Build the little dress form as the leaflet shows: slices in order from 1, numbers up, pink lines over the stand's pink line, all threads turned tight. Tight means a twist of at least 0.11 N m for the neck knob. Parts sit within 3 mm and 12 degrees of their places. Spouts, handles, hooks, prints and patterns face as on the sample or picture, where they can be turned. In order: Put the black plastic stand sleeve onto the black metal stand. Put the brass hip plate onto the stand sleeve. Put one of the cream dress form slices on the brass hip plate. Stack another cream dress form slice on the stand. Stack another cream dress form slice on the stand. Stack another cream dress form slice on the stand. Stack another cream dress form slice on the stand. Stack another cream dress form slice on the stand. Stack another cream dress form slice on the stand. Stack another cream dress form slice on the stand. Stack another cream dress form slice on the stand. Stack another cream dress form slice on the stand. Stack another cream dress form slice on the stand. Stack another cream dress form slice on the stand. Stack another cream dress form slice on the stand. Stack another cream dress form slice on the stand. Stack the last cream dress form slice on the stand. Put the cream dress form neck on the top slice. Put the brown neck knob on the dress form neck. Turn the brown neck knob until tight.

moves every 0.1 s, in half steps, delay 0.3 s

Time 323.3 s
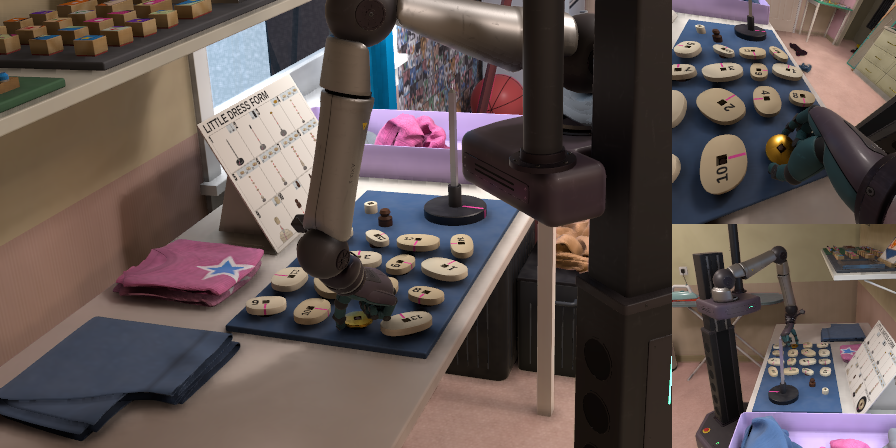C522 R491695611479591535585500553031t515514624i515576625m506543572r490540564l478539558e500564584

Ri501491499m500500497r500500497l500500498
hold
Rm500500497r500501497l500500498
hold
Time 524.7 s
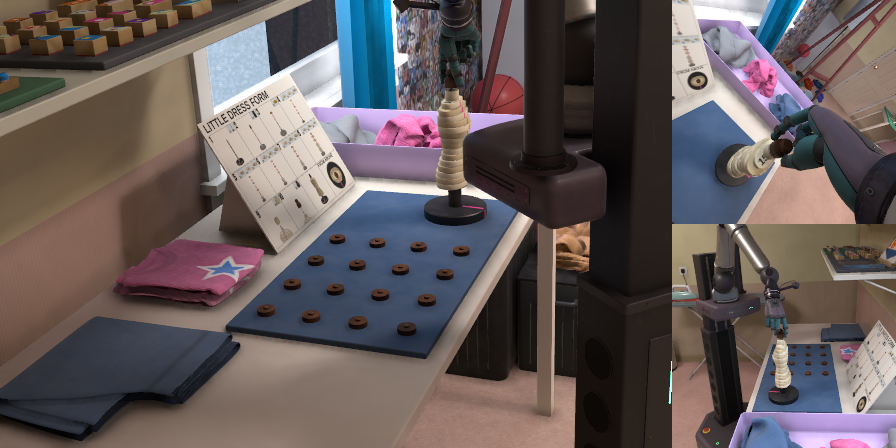C522 R546626729500600500514500599004t500532625i531558626m507544571r490541564l479541558e574513644

Rt510503499i494497498m500500501
Rt510503499i492497498
Rt511504499i492496498l500500501
Rt511505498i492494498
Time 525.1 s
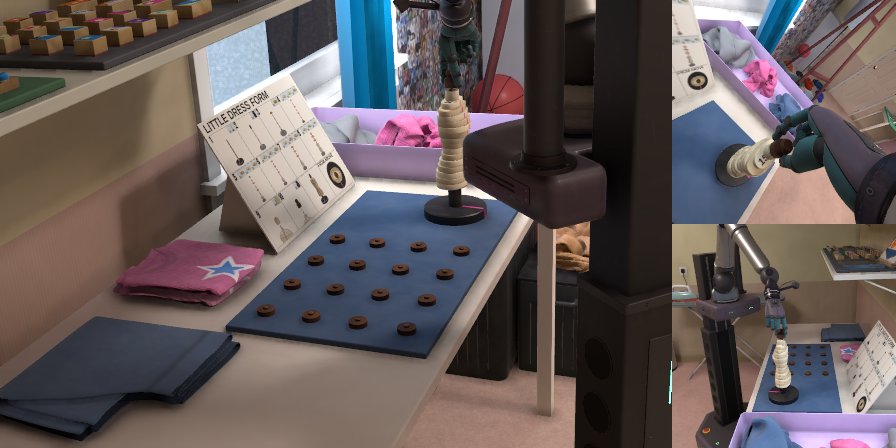C522 R546626729500600500514500599009t503529625i527561626m507544572r491541565l479541558e574513644

Rt510507498i494493498
Rt508508498
Rt504499500i498501500
Rt502496500i499504500
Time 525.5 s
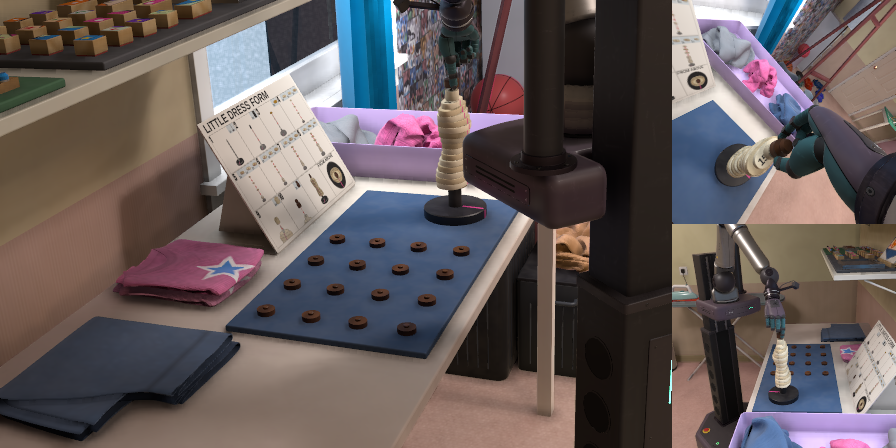C522 R546626729500600500514500599014t514525625i517565626m507544573r491541565l479541559e574513644

Rt501495500i499504500
Rt496497500i503503500
Rt488500500i510500500
Rt483505500i516495500
